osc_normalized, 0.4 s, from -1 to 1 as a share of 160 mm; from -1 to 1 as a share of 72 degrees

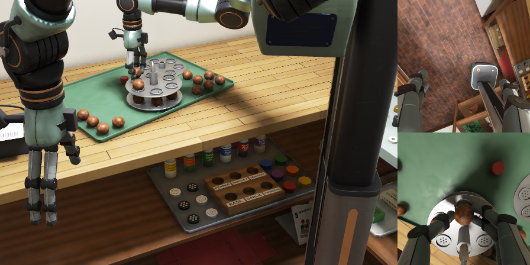R 485 -477 960, 0 0 -100, -17 -98 0, 27, tips 0 -23 145, 12 22 147, -12 21 146. L 418 366 1153, 0 0 -100, 0 -100 0, 126, tips 0 75 145, 12 -74 147, -12 -74 147. Base. Camera 143 951 1620, 8 -85 -52, -100 -9 -1

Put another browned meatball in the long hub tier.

[0.002, 0.004, -0.072, 0.000, 0.000, 0.000, 0.54, 0.000, -0.072, 0.019, 0.000, 0.061, 0.013, 0.000, 0.054, 0.012, 0.000, 0.000, 0.000, 0.000, 0.000, 0.000, -1.00, 0.000, 0.000, 0.000, 0.000, 0.000, 0.000, 0.000, 0.000, 0.000, 0.000, 0.000, 0.000]
